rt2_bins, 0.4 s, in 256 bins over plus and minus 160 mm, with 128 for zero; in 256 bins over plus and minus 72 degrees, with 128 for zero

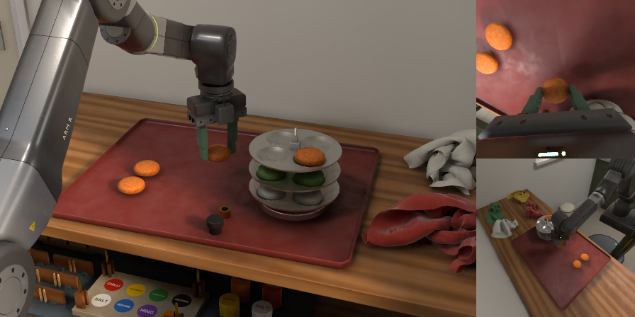R 204 638 86, 0 0 -100, 77 64 0, 53. Base. Camera 502 -521 702, -19 86 -47, 98 21 -1

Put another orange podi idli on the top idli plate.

0 176 128 182 128 127 128 135 128 128 128
